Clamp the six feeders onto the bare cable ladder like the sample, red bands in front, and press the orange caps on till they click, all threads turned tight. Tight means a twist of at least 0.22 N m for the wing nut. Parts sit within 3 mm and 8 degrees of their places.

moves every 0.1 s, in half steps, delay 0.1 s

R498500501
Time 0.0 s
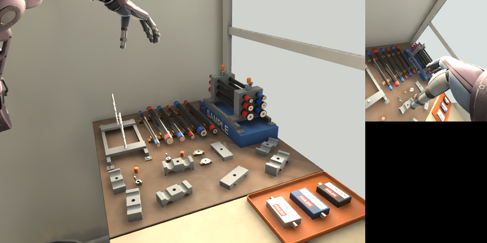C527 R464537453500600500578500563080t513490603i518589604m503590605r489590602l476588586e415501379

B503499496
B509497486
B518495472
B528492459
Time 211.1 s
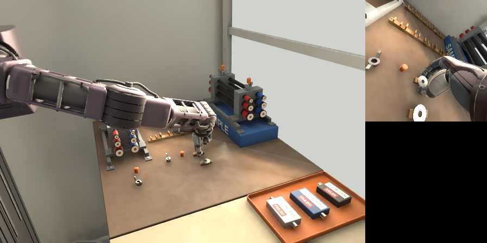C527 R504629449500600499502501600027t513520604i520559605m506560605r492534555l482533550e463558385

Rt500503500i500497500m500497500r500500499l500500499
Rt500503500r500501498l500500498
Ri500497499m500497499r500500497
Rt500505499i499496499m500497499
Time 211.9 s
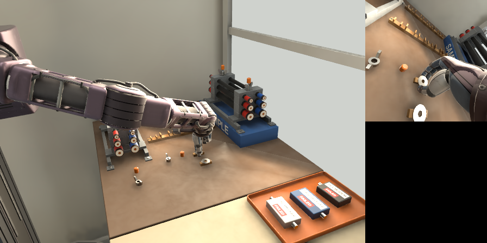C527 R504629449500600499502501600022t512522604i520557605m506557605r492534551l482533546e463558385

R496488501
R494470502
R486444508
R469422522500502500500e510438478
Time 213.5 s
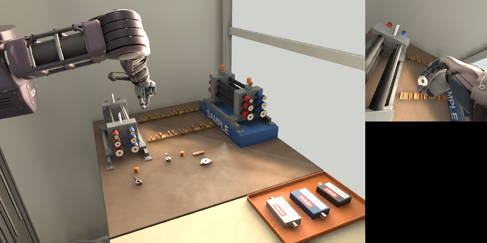C527 R455595482501600498512502599022t513522604i520557606m506556605r492535550l482534545e465523399

R401458568501506502500
R401458568500508500500e476480590
R402466566500506500500e470480592
R406476563500506500500e466486591
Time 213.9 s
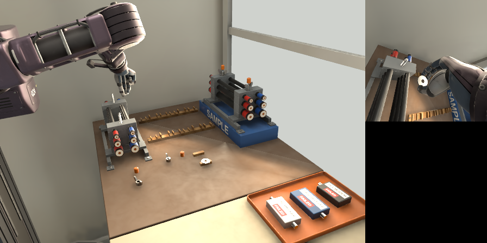C527 R437587495500600498516502599022t513522604i520557606m506556605r492535550l482534545e462521414

R425496551500504500500e470500575
R456520529t501504499m500499500e483522549
R482528511r500500501l500500501e498536521
R496520501
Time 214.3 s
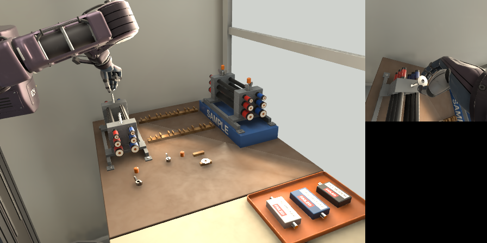C527 R424588504500600497518502598022t513522604i520557606m506556605r492535550l482534545e457520428

Rm500499500
R498500501
hold
R498500501
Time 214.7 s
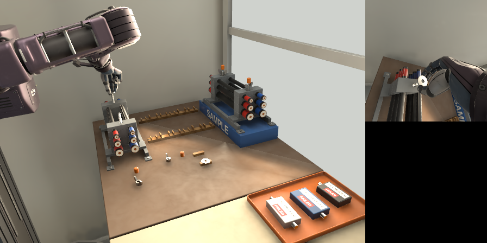C527 R424589504500600498518502598022t513522604i520557606m506557605r492535550l482534546e457524429

R499502498501502502500
R499506498503502503500
R499508498503500503500
R500510500
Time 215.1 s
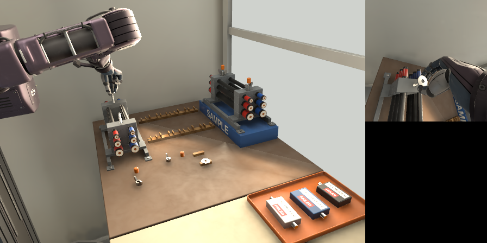C527 R424590503499600499519501598022t513522604i520557606m506557605r492535550l482534546e458524428

R500510500
R498508501
R498506501
R498502501
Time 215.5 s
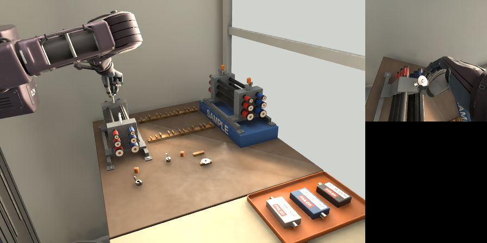C527 R424592503498600499519501598022t513522604i520557606m506557605r492535550l482534546e458526428

hold
hold
R498508501
R498518501
R498526501
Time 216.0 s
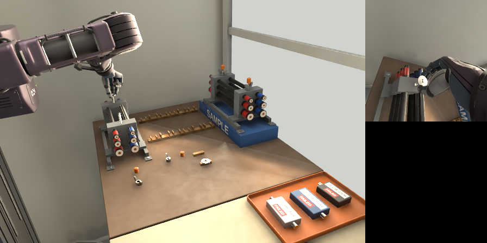C527 R424592503498600499519501598022t513522604i520557606m506557605r492535550l482534546e458527428

R498526501
R498524501
R498520501t501503500
R498512501t500501500i500499500m500499500
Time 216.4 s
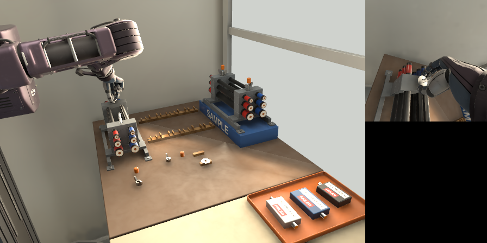C527 R424598503498600499519501598022t513522604i520557606m506557605r492535550l482534546e459531429

Rt500499500i500501500m500501500
Rt500497500i500504500m500504500
Rt500495500i500505500m500506500
Rt500497500
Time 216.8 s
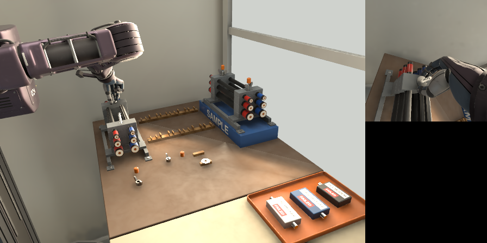C527 R424599503498600499519501598026t513520604i520559606m506558605r492535550l482534546e459532429

hold
Ri500501500m500503501
hold
hold
hold
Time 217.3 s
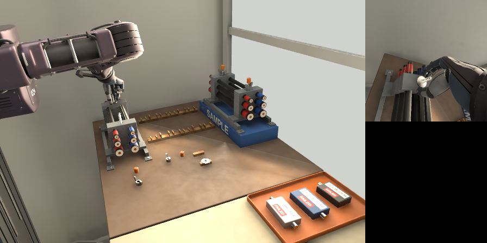C527 R424599503498600499519501598032t513517604i520562606m506562605r492535550l482534546e459532429

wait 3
Rm500502501
hold
Rm500502500
R498496501
R498478501
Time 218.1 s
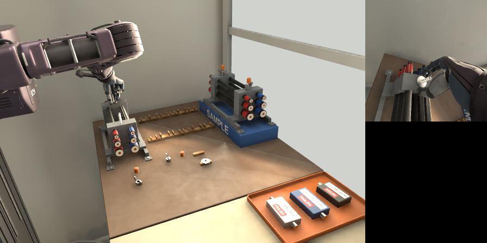C527 R424599503498600499519501598033t513517604i520562606m505563605r492535550l482534546e459532429

R500454500i500501500
R505426494t500499500m500499500r500500502l500500501e499440484
R516414485t500497500i500502500m500501500e503428466
R540422466500498500500l500500501e511436438
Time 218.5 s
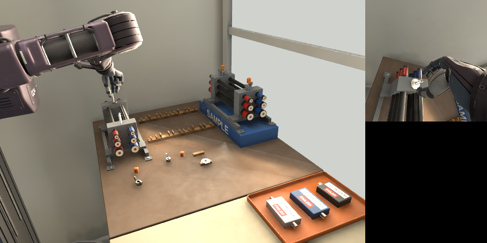C527 R425589503498600499519501598034t513517604i520563606m506564605r492535551l482534546e459526427

R565444446500496500500m500501500r500500502l500500501e521456413
R582478432500494500500l500500501e525486401
R590508428500494500500r500500502l500500501e524504397
R589528426500494500500r500499502l501499503e519518401
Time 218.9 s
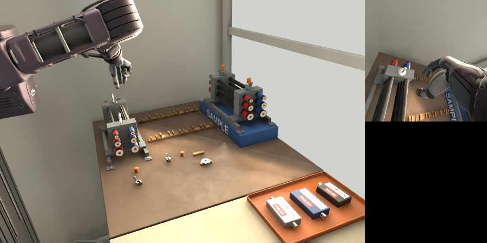C527 R436580494498600500517501599038t512514604i520565606m506565605r492535553l481534547e462517413

R588532429500494500500e513520407
R586536429500494500500l500500501e508524412
R584538432499494498500l500500501e503524424
R584544430499494498500e500526427
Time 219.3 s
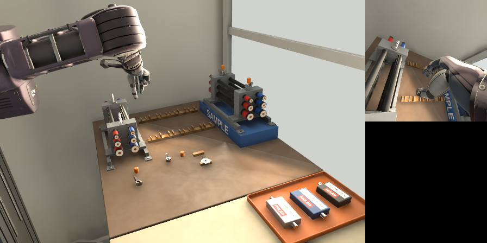C527 R455586478498600500512500599038t512514604i520565606m506565605r492534555l482533550e465521394

R584544432499494498500
R584548432499494498500
R582550432499494498500
R581554433499494498500
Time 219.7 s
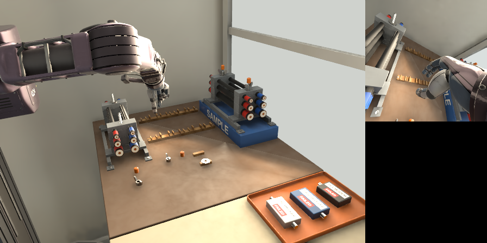C527 R472595465499600500508500600038t512514604i520565606m506565605r492534555l482533551e464527381

R581556435499494498500
R579558435499494498500
R577560436499494498500
R575562437499494498500
